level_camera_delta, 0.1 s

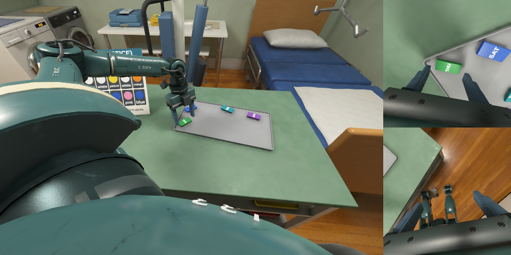R 372 155 38, 0 100 0, 71 0 -71, 110. L -29 458 486, 13 98 -16, 79 -1 62, 71. Base. Head 45 47. Camera 500, 0 73 68, 100 0 0

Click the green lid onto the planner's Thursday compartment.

R500500500 L499513501500500500490 B500500500
